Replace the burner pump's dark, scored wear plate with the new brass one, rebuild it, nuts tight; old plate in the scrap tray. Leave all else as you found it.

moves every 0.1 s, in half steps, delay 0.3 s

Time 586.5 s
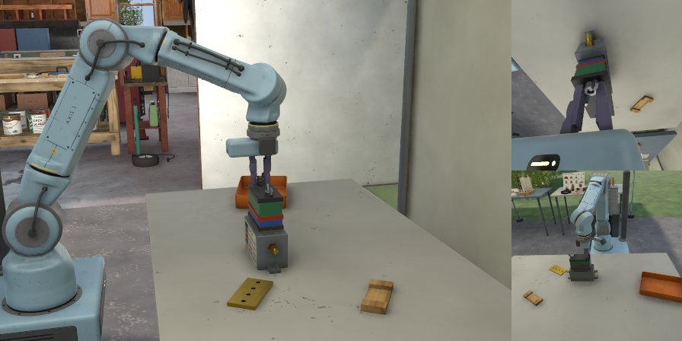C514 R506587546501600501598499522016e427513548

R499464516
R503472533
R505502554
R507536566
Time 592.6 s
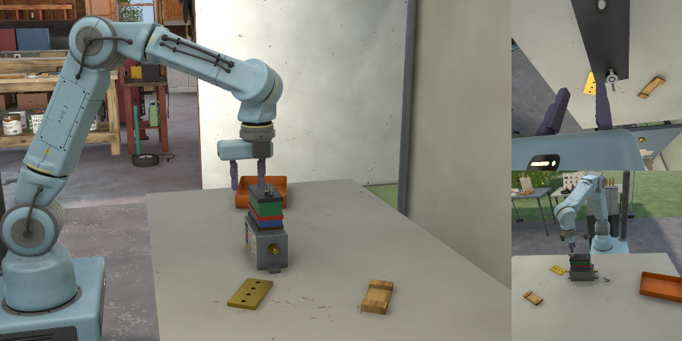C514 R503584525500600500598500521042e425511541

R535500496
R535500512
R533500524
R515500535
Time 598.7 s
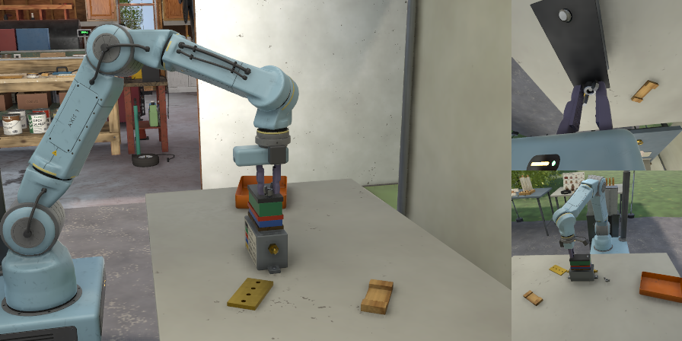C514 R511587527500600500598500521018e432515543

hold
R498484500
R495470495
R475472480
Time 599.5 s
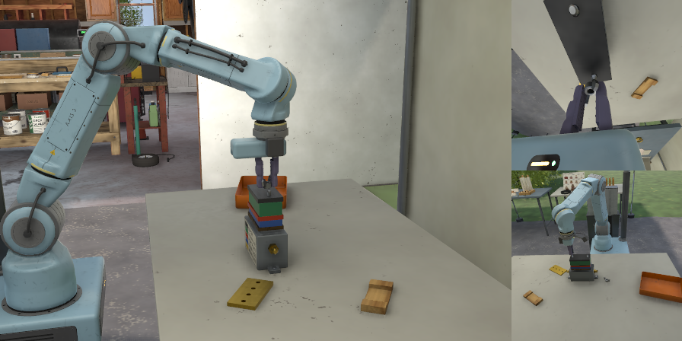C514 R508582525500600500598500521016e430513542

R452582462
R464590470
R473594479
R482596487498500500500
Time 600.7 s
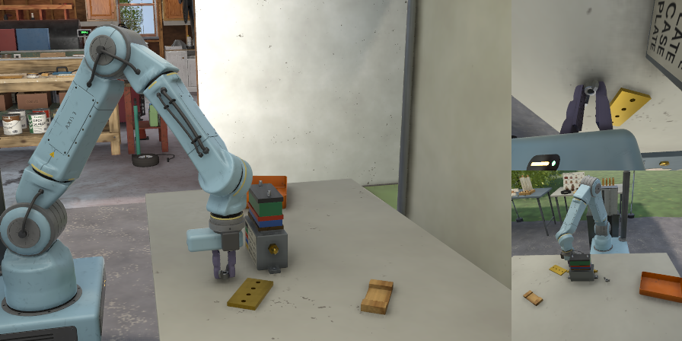C514 R488624509500600500598500522016e434516535

R500500500
hold
hold
hold
R500500500500500500511
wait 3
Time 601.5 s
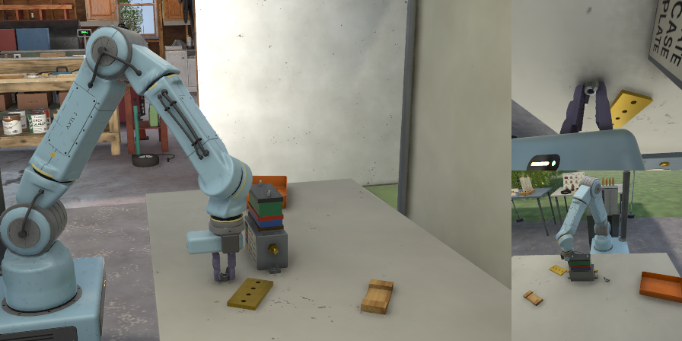C514 R488625509500600500598500522016e435516535

hold
hold
R502496500
R506488501
R508470503
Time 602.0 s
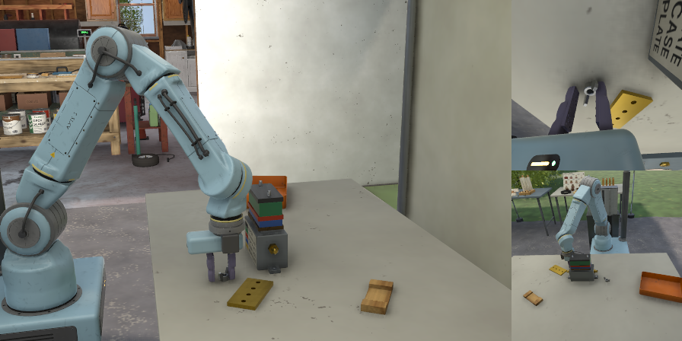C514 R488625509500600500598500522028e435516535

R506442503
R505418505
R510404514
R519402521500500500536
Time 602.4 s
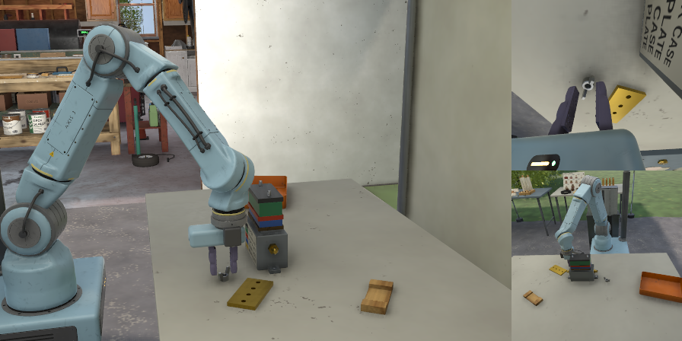C514 R489620509500600500598500521028e433515536

R526404529
R534412538
R542418550
R551428557
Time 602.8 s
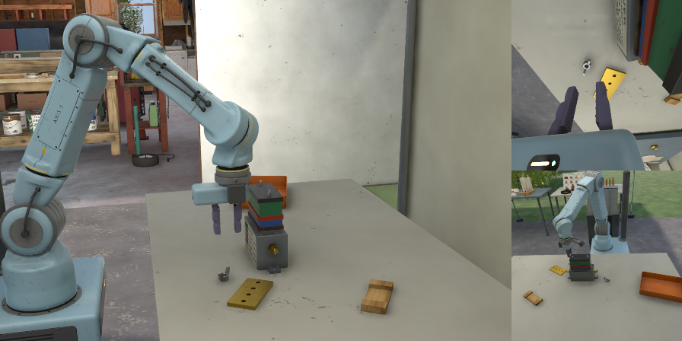C514 R492599512501600500598500521032e424510538

R559442562
R562462567
R560490567
R551514559
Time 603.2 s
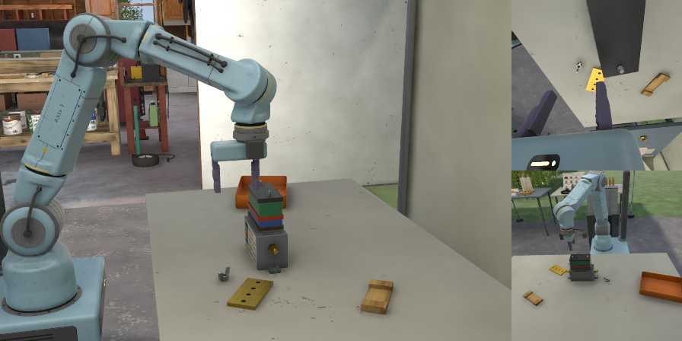C514 R502581524501600499598500521064e423510541

R531530533502500500500
R514528514
R503516505
hold
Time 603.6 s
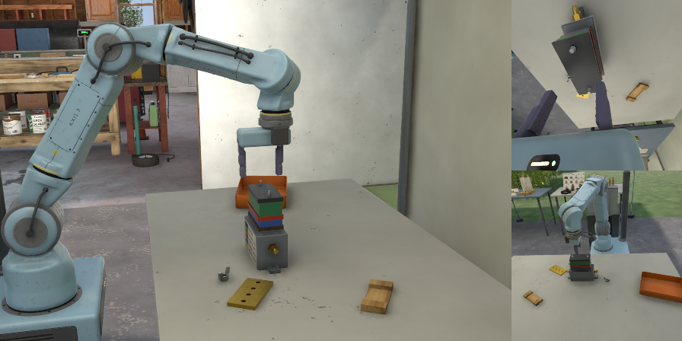C514 R513580537500600499598500521064e432515546

hold
R500514500
R500528500
R502538500
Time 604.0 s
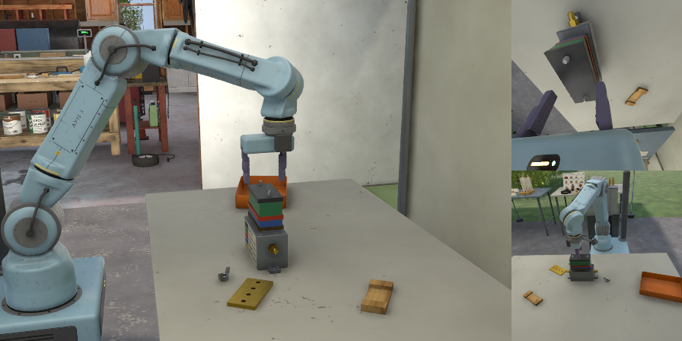C514 R514583538500600500598500521064e434516547

R500546500
R500550500
R498546500
R496534499
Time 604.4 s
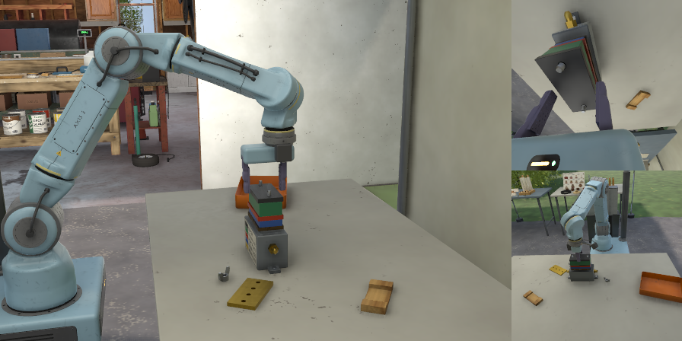C514 R514589538500600500598500521064e435517547

R492524497
R494512499
hold
hold
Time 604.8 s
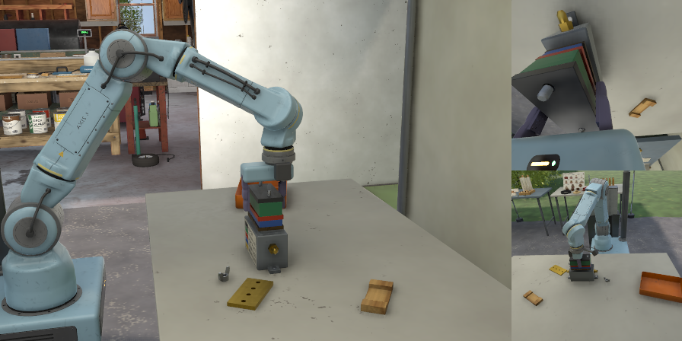C514 R513599537500600500598500521064e437518548

R500500500500500500495
hold
hold
hold
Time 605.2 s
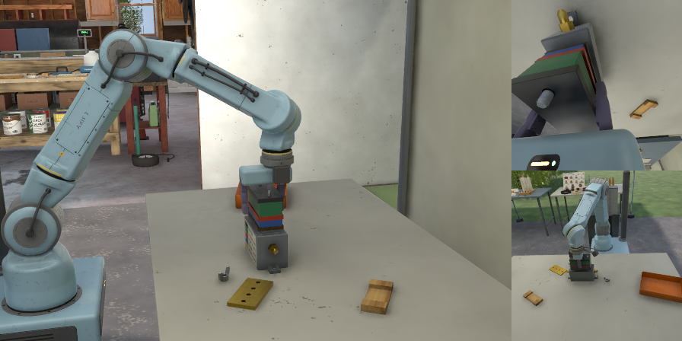C514 R513599537500600500598500521064e437518548

R500500500500500500485
hold
hold
hold
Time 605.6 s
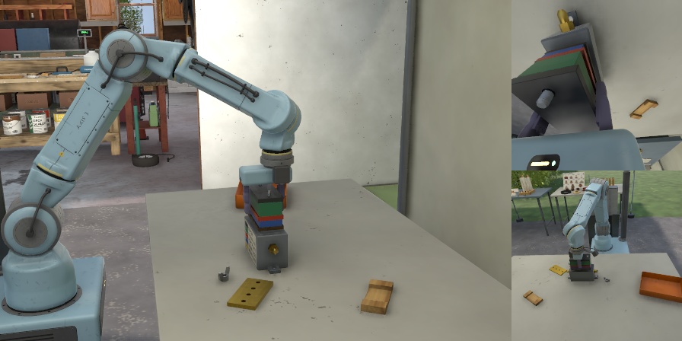C514 R513599537500600500598500521057e437518548

hold
hold
R500486500
R500468500
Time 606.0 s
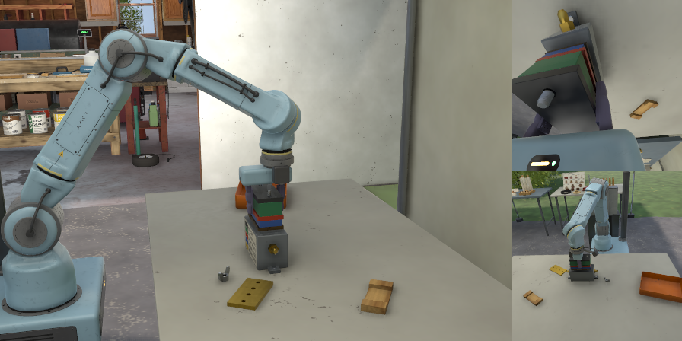C514 R513599537500600500598500521053e437518548

R500444500
R500432500
R500422498
R502426500
R511444508
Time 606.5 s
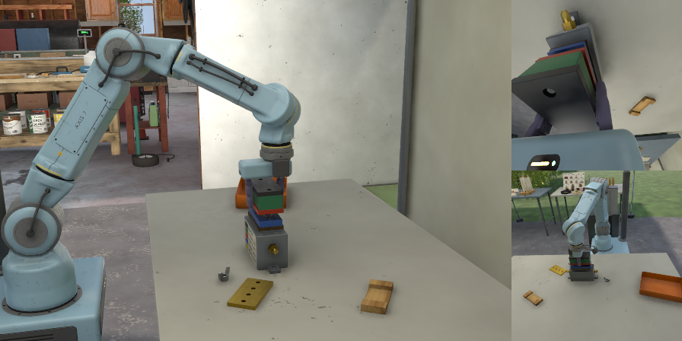C514 R513594537501600500598499521053e435517547

R521464518
R539488531
R554508543
R559528548
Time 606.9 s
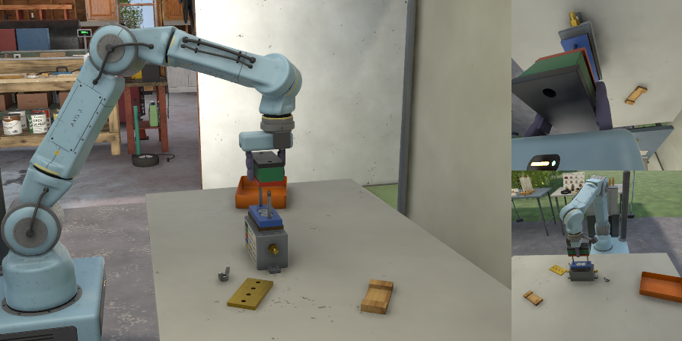C514 R514581538501600500598499521053e433516547

R555536546
R552544541
R547554536
R538562531
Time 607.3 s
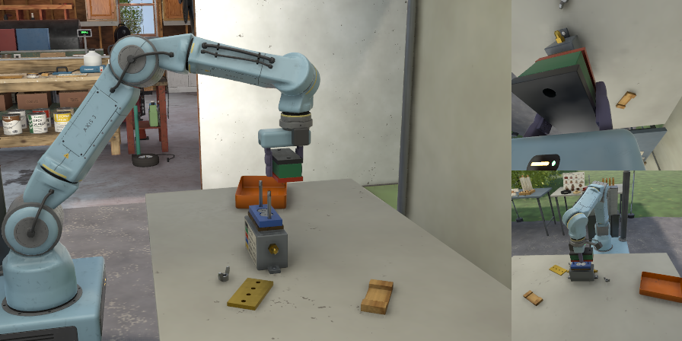C514 R525583547501600500598499521053e443522550

R527564523
R512556512500500502500
R504550503
R500544500
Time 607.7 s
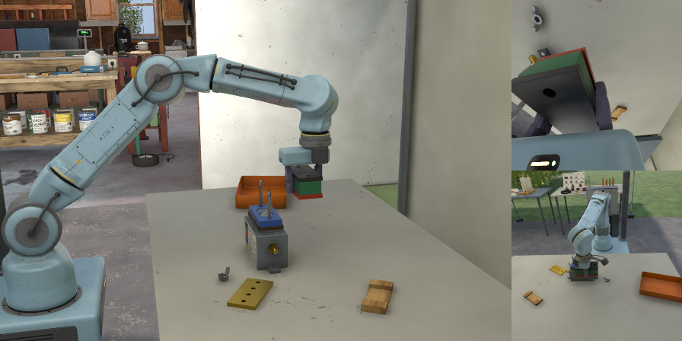C514 R535596555501600500598499521053e453532555

R498542498
R496542499
R498540500
R498538500
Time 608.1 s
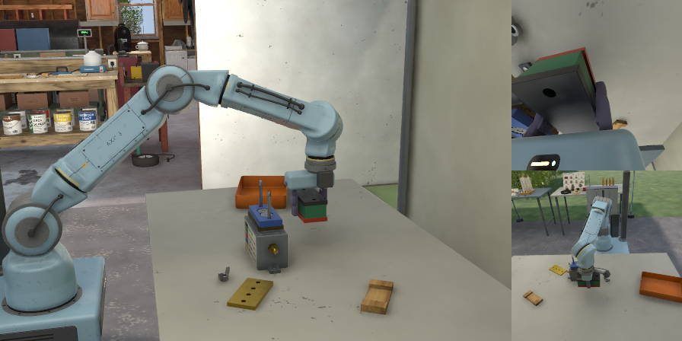C514 R538609557501600500598499521053e457537556

R498532498
R496522497
R498510500
R498506500
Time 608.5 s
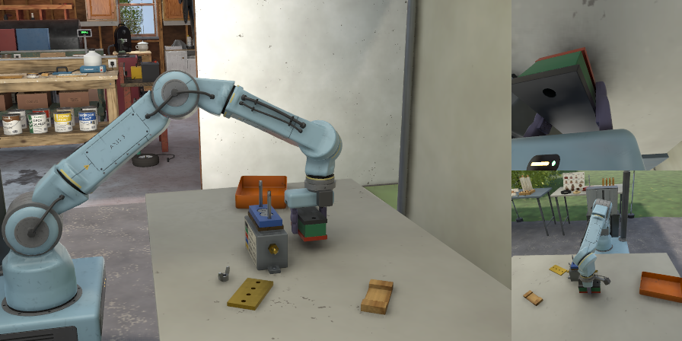C514 R537620557501600500598499522053e460540557

R498506500
R498502500
R500500502500500502500
hold
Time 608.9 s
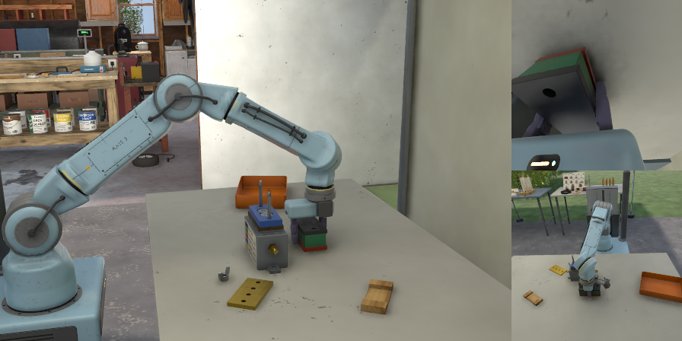C514 R537625556501600500598499522053e461542557

hold
R500494500
hold
hold
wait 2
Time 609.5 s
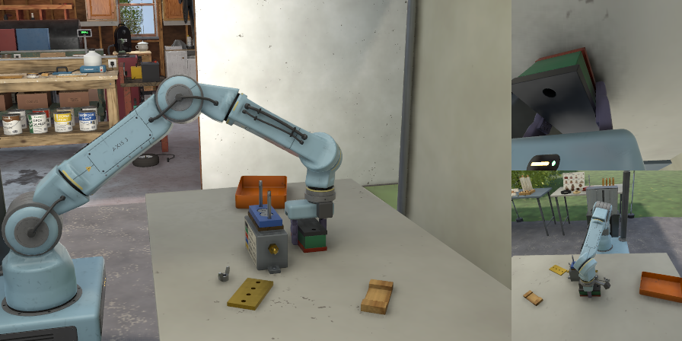C514 R537625556500600500598500521053e461542557

hold
hold
hold
R500492500500500502511
R500500500500500500500
R498500500
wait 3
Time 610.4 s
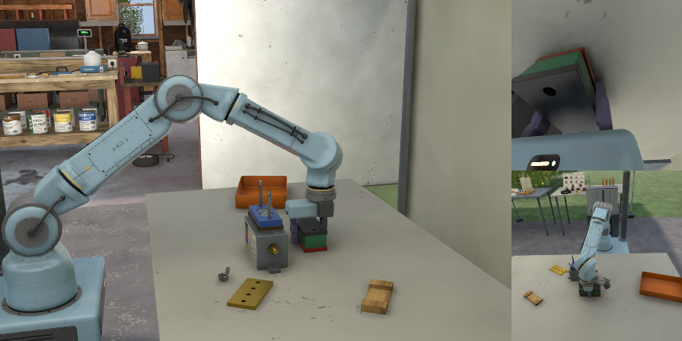C514 R538625556501600500598499522060e461542557

hold
R500498500
R504490501
R504470501
R502448500
R500426500
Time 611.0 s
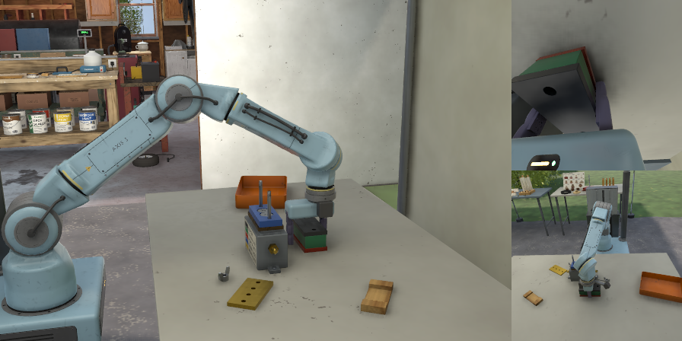C514 R538625556501600500598499522064e461542557

R498414500
R493410495
R486406488500500500495
R473410479
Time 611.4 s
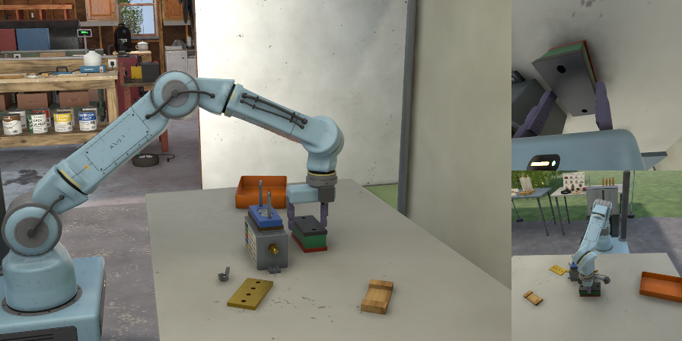C514 R538614557501600500598499522064e459539557

R462416471
R450428461
R439442453
R433472450
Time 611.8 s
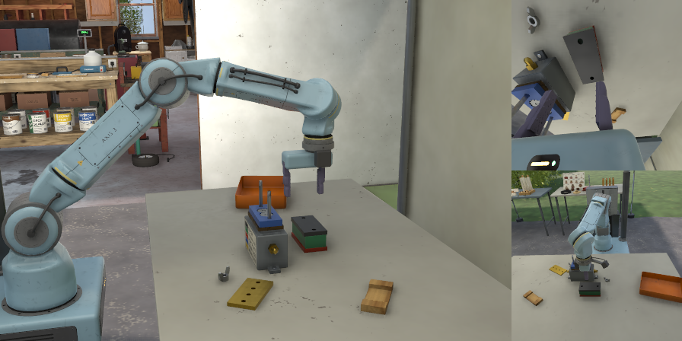C514 R535593554501600500598499521064e453532554

R435504451
R448540459
R464570472
R480580485
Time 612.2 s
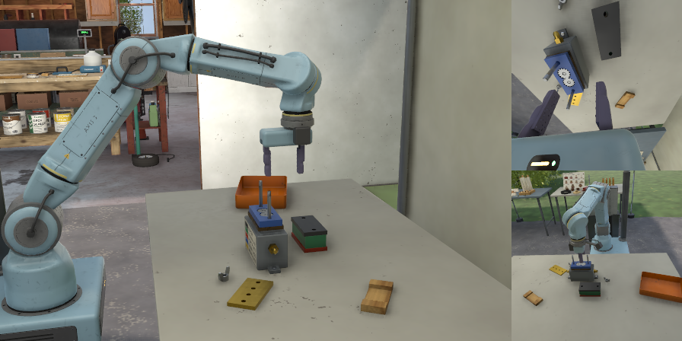C514 R522581544501600500598499521059e440520549

R493568495
R494552497
R492536499
R494522499
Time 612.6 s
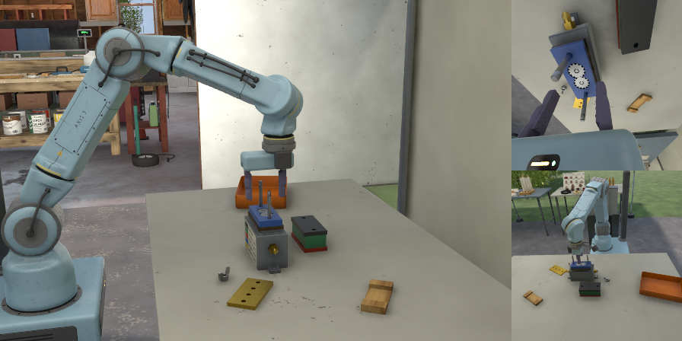C514 R514594538501600500598499521059e436517548

R498508500
hold
R500498500500500500494
hold
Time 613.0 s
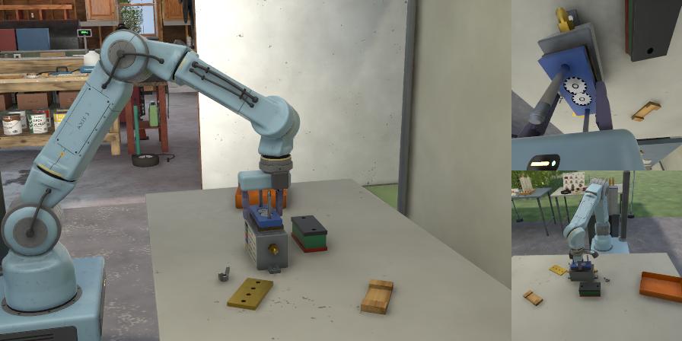C514 R512603537500600500598499521059e437518548

R500500500
hold
R500500500500500500484
hold
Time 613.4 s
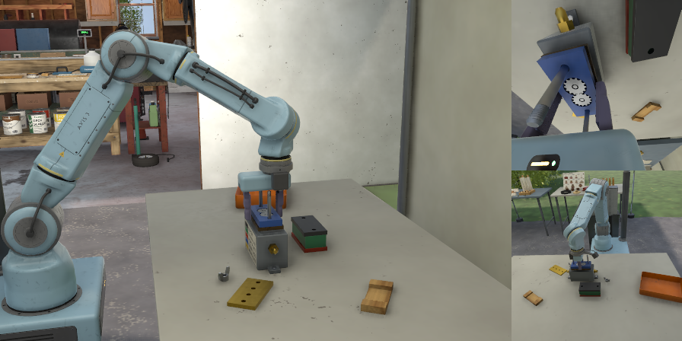C514 R512603537500600500598500521053e438518548

hold
hold
hold
hold
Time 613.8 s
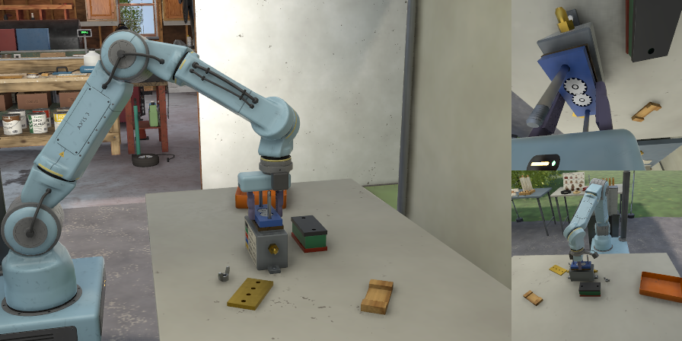C514 R512603537500600500598500521047e438518548

R500484500
R500464500
R500446500
R500438500
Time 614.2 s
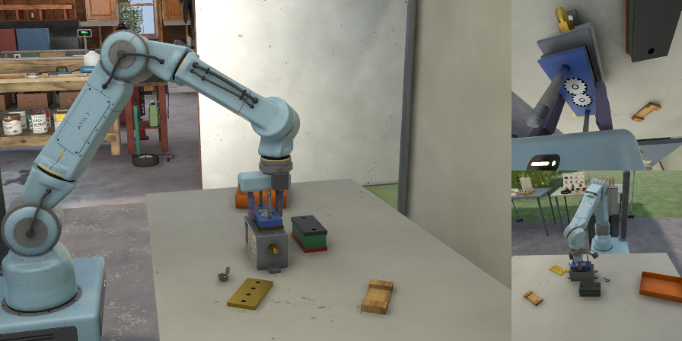C514 R512603537500600500598500521047e438518548

R500434500
R498432500
R493430503
R487430506
